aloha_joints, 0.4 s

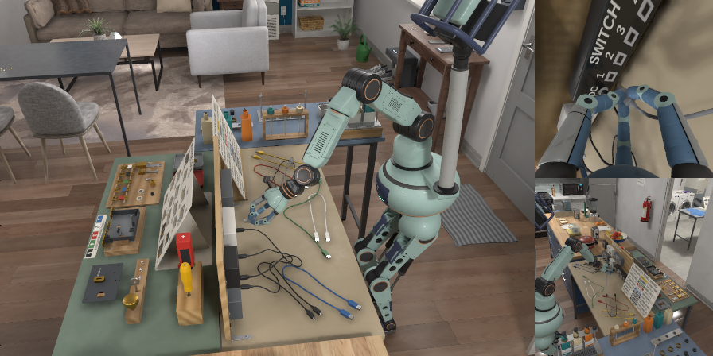R joints -28 41 98 66 -26 134, 637 251 948, 76 -1 -65, -65 2 -76, 7, tips 0 -6 145, 13 6 146, -12 7 146. Torso joints 293. Base. Camera 707 1479 1965, -8 -82 -57, -99 11 -2
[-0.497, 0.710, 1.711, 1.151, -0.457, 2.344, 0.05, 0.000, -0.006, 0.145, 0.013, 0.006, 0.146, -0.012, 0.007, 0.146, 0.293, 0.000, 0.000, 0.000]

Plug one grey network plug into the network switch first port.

[-0.485, 0.757, 1.646, 1.157, -0.443, 2.329, 0.00, 0.000, -0.004, 0.144, -0.005, 0.003, 0.137, 0.004, 0.002, 0.136, 0.293, 0.000, 0.000, 0.000]
